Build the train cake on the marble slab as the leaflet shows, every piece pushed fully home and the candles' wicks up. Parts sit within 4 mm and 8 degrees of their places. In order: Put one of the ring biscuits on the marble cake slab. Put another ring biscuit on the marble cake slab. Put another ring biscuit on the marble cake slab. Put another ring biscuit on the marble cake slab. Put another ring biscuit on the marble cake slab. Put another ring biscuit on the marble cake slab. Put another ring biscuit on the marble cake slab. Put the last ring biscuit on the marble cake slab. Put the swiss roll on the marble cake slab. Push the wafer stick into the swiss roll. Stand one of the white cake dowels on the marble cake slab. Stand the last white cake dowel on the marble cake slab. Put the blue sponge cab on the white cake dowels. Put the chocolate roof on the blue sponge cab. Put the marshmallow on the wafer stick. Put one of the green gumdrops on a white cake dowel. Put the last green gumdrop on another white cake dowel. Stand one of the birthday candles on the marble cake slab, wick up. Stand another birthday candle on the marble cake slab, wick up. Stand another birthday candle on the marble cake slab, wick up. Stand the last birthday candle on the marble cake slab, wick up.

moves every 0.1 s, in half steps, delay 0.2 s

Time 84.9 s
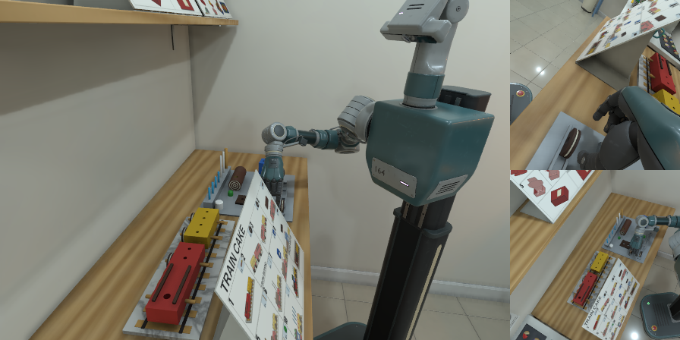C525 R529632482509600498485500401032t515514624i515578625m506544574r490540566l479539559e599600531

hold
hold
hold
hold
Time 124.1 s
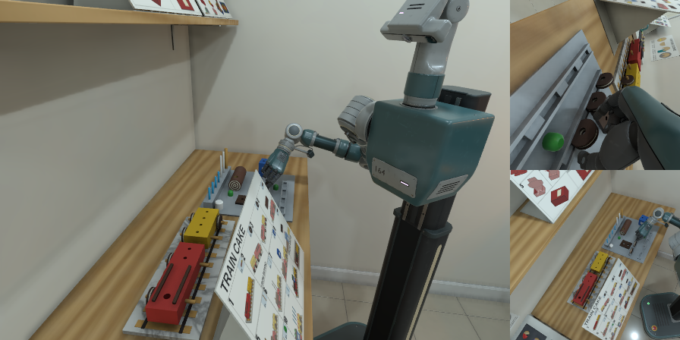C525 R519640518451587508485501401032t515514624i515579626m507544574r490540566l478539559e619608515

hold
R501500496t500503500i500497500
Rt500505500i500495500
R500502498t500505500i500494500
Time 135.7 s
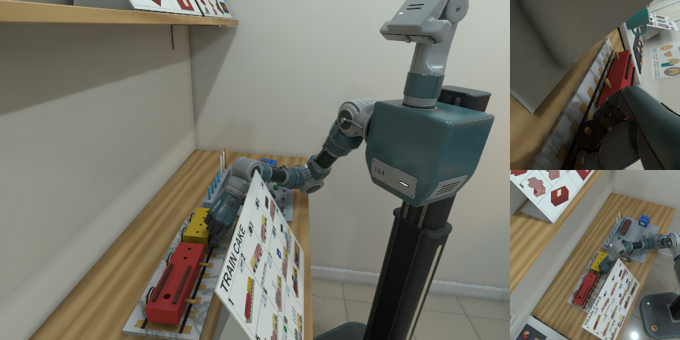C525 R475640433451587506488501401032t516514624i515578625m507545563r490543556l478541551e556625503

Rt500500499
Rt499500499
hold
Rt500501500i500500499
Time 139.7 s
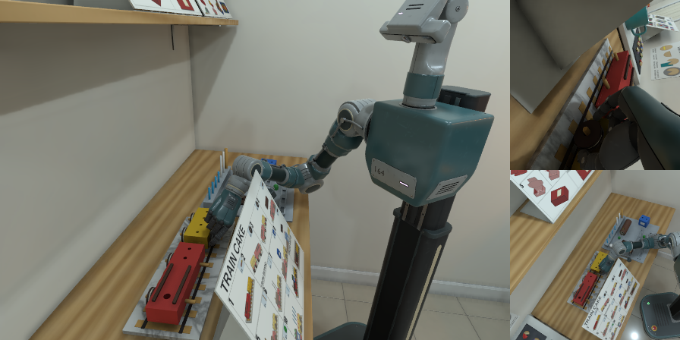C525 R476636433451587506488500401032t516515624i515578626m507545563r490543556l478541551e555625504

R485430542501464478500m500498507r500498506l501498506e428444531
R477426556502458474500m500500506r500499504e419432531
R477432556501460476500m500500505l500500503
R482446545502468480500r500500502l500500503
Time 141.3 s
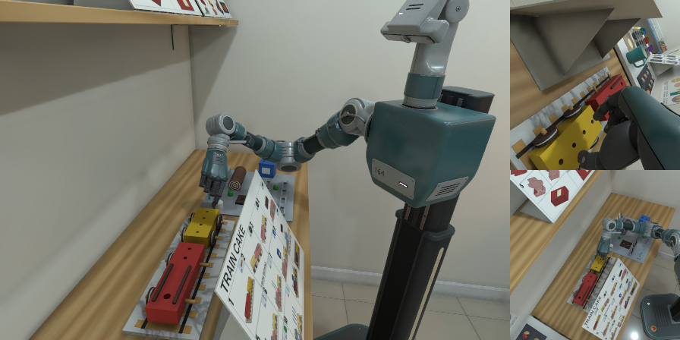C525 R474616452473596495518500402031t515515625i515579626m507543574r490540566l478539559e541608512

B507525431
B508527424
B509528420
B510529417
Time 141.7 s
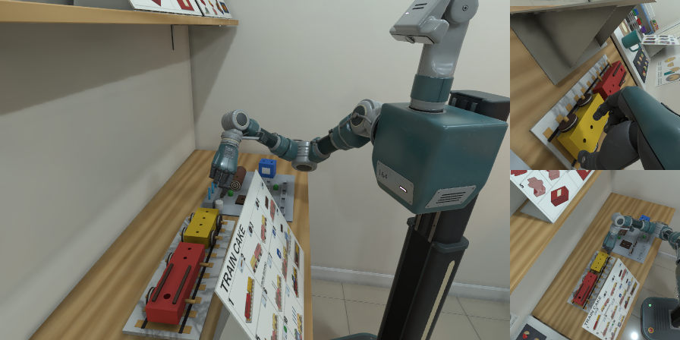C525 R482616467472596501499500400031t515515625i515579626m507543574r490540566l478539559e559608514

B510530417
B509530417
B508528420
B508526424
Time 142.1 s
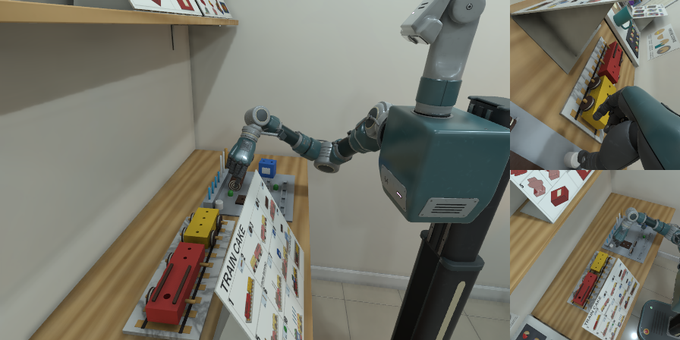C525 R495616484473596507476500403031t515515625i515579626m507543574r490540566l478539559e580608511

B508524431
B507522439
B505519449
B504515459
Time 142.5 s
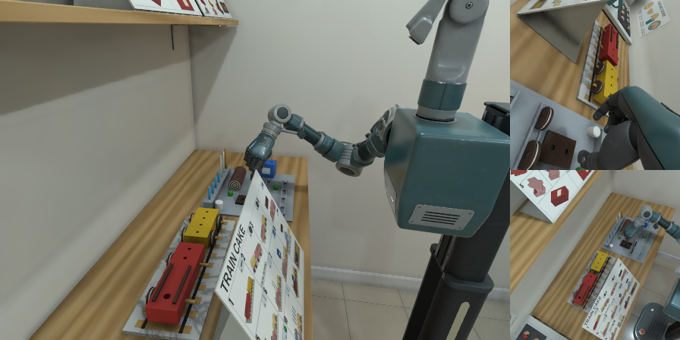C525 R509616495475596512457500410031t515515625i515579626m507543574r490540566l478539559e598608505

B503510471
B501506483
hold
hold
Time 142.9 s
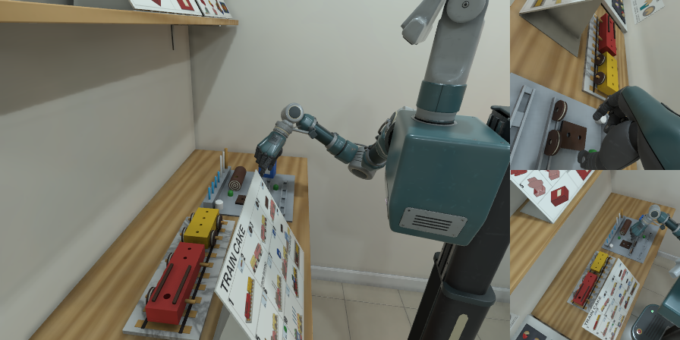C525 R516616499476596514449500414031t515515625i515579626m507543574r490540566l478539559e606608501

hold
hold
hold
hold
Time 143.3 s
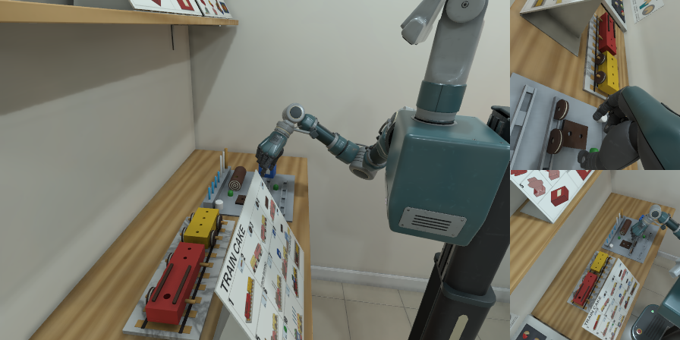C525 R517616499476596514449500414031t515515625i515579626m507543574r490540566l478539559e606608501

hold
hold
hold
hold
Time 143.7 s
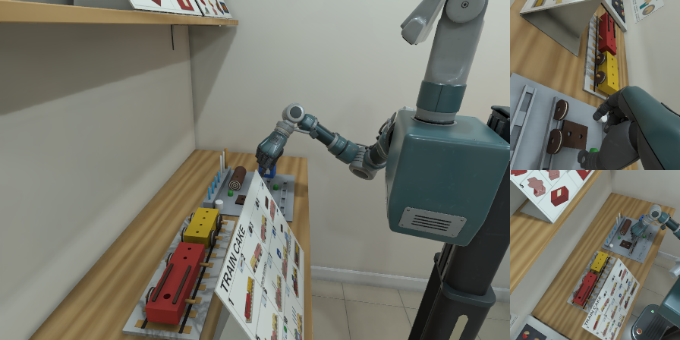C525 R517616499476596515449500414031t515515625i515579626m507543574r490540566l478539559e606608501

hold
hold
hold
hold
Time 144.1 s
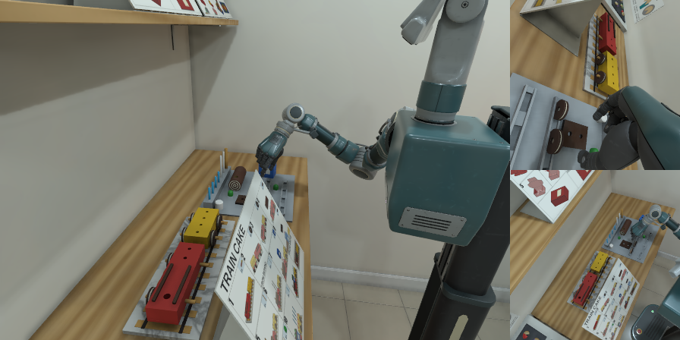C525 R517616499476596514449500414031t515515625i515579626m507543574r490540566l478539559e606608501

hold
hold
hold
hold
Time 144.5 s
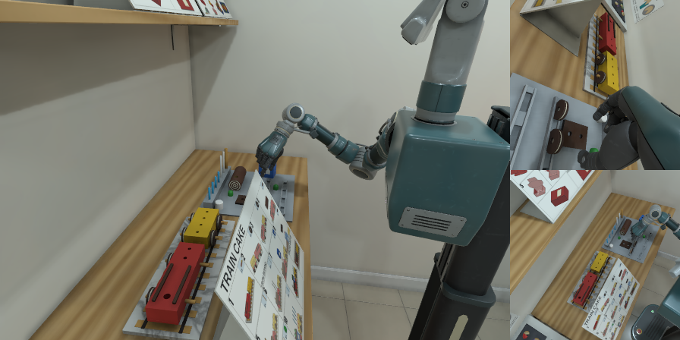C525 R517616499476596514449500414031t515515625i515579626m507543574r490540566l478539559e606608501

hold
hold
hold
hold
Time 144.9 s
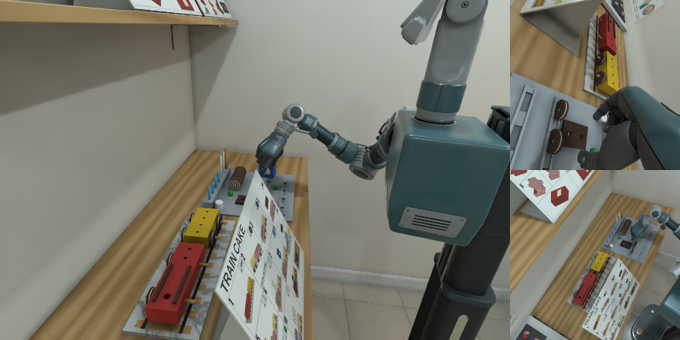C525 R517616499476596514449500414031t515515625i515579626m507543574r490540566l478539559e606608501

hold
hold
hold
hold
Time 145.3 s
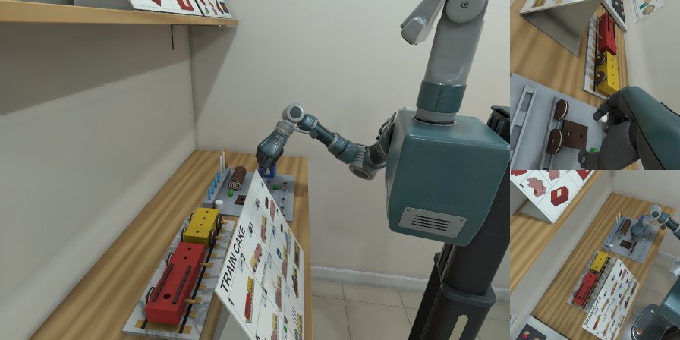C525 R517616499476596514449500414031t515515625i515579626m507543574r490540566l478539559e606608501

hold
hold
R498498494500498500500
R494496490500496500500
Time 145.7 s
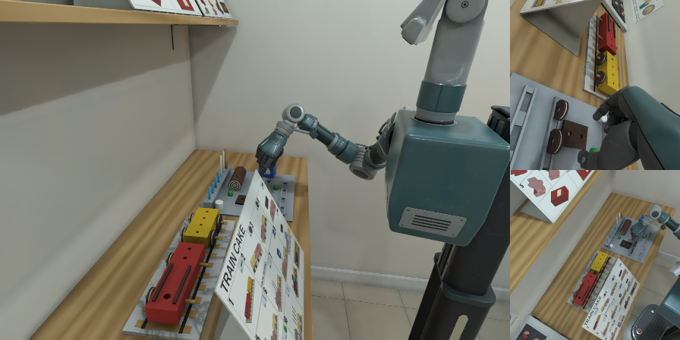C525 R517616499476596514449500414031t515515625i515579626m507543574r490540566l478539559e606608501

R489494483500492500500e491490508
R485492476500488500500e489486512
R482492471501484502500e483482514
R477490467501482502500e476480515
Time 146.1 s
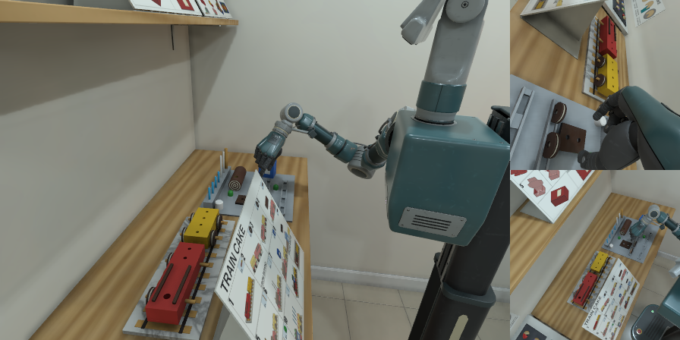C525 R514615496476596513453500412031t515515625i515579626m507543574r490540566l478539559e604606502

R476488466500480500500e473474517
R476488463499478498500e471468518
R478490462499476498500e471462521
R480490461501476497500e472460523
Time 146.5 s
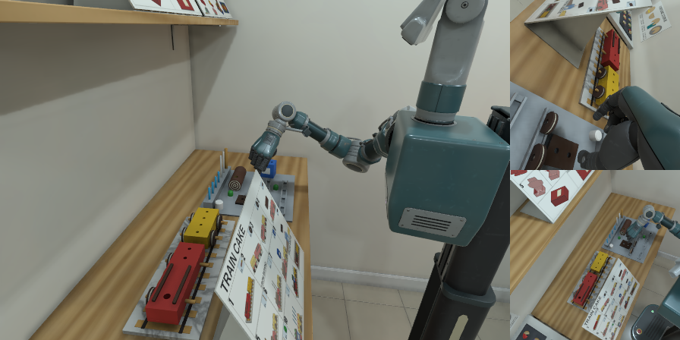C525 R509613490474596510466501406031t515515625i515579626m507543574r490540566l478539559e599601506

R482492464502476496500e472456523
R486492466502476496500e473452522
R490494473501478494500e478448521
R494496480500480493500e480444520
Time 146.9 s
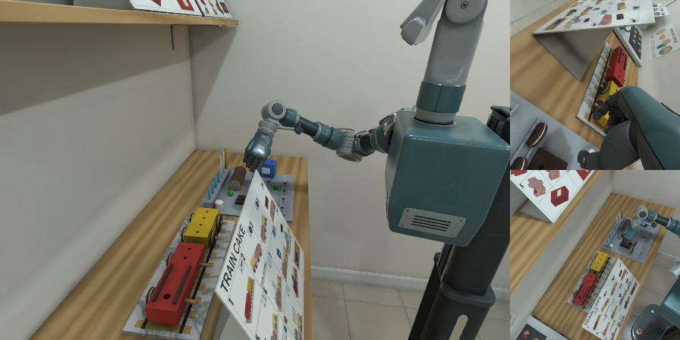C525 R505612483476597507483503402031t515515625i515579626m507543574r490540566l478539559e592592510

R500496488502482492500e484442520
R502498496502486492500e488440519
R505500504501490490500e495442518
R509500511501494490500e498442515
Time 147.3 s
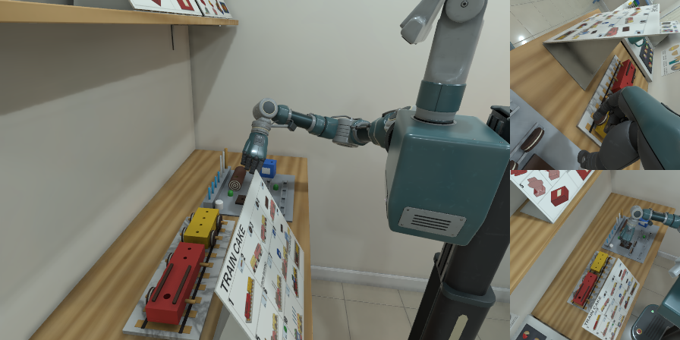C525 R505611480480598505496504400031t515515625i515579626m507543574r490540566l478539559e589581514

R512500519499496491500e501442513
R515500524499498491500e508446512
R515500528499502491500e511450510
R518498531500504493500e513452509
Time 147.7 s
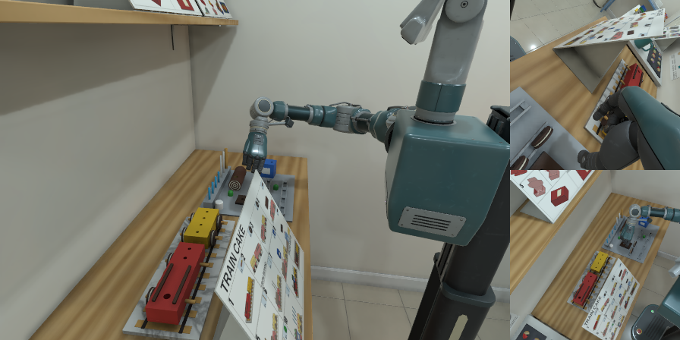C525 R507612484487599504500504400031t515515625i515579626m507543574r490540566l478539559e589569517

R517498534498506494500e519456507
R520498535497508495500e520460506
R520498535497508495500e515464505
R519498533498508497500e517472504
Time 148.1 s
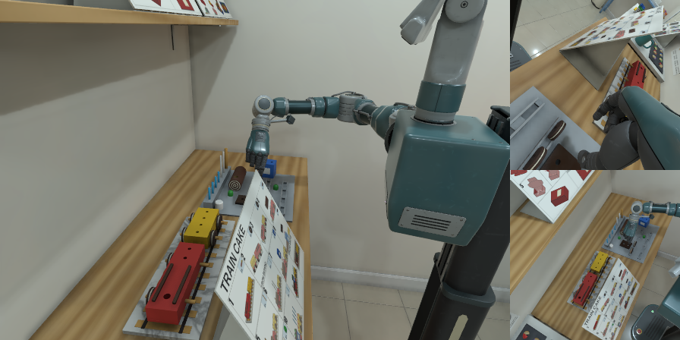C525 R510612491492600503496503400031t515515625i515579626m507543574r490540566l478539559e592560519

R517498530498510497500e517478504
R516498528499510498500
R515498524499508498500
R514500517499506498500
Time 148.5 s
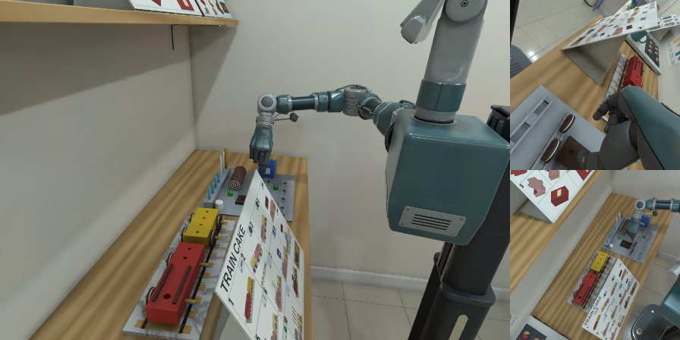C525 R514612498494600502489501401031t515515625i515579626m507543574r490540566l478539559e596555519

R511500514497506499500
R508498509
R505498504
hold
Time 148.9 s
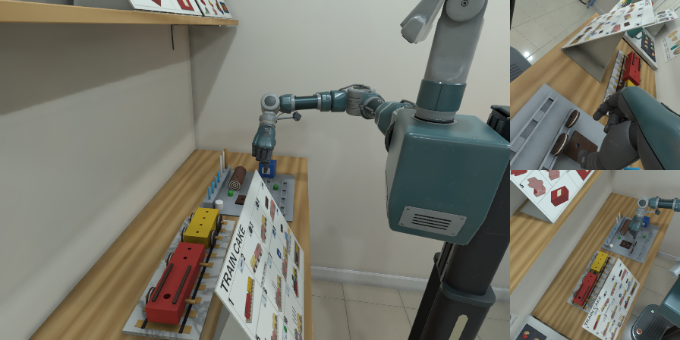C525 R516612502495600501485500401031t515515625i515579626m507543574r490540566l478539559e598555519

hold
hold
hold
hold
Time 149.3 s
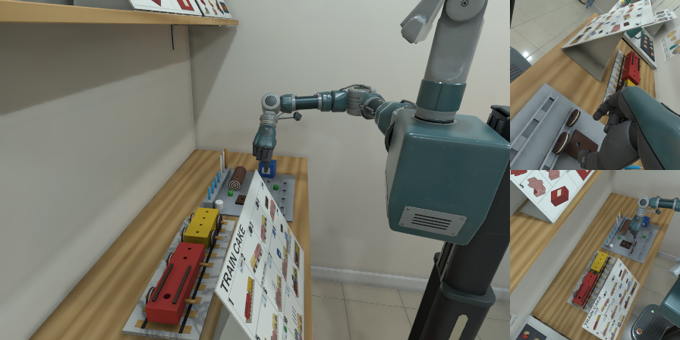C525 R516612502495600501486500401031t515515625i515579626m507543574r490540566l478539559e598555519

R500498496
hold
hold
hold
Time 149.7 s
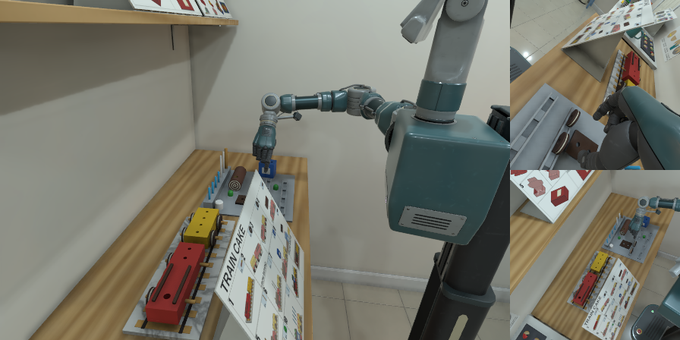C525 R516612502495600501486500401031t515515625i515579626m507543574r490540566l478539559e598555519

hold
hold
hold
hold
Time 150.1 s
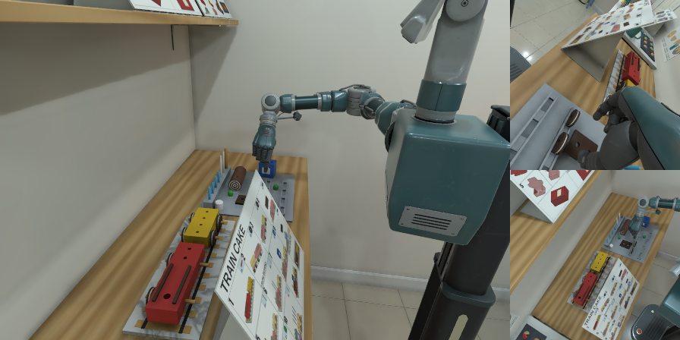C525 R516612502495600501486500401031t515515625i515579626m507543574r490540566l478539559e598555519

hold
hold
hold
hold
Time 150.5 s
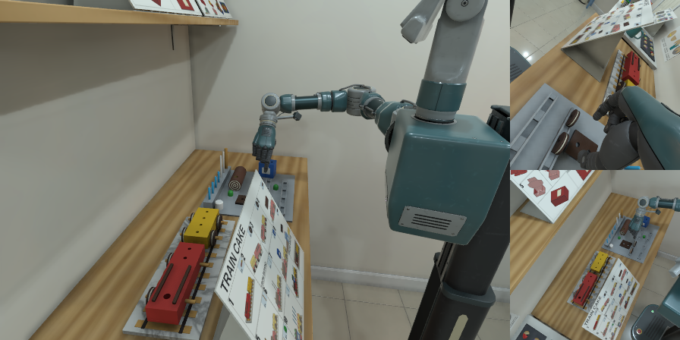C525 R516612502495600501486500401031t515515625i515579626m507543574r490540566l478539559e598555519

hold
hold
hold
hold
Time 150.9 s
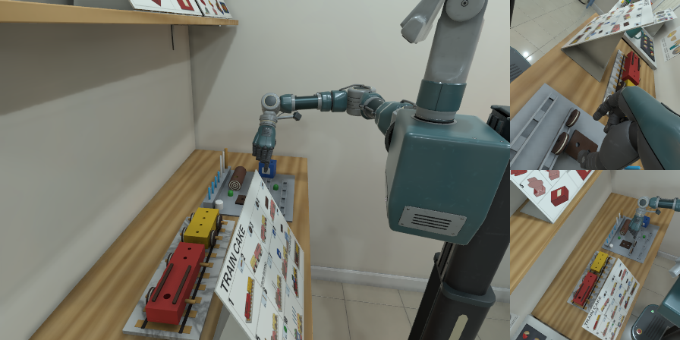C525 R516612502495600501486500401031t515515625i515579626m507543574r490540566l478539559e598555519

hold
hold
hold
hold
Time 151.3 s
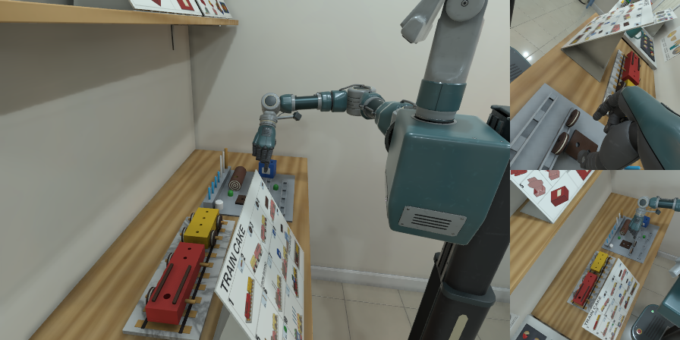C525 R516612502495600501486500401031t515515625i515579626m507543574r490540566l478539559e598555519

hold
hold
hold
hold
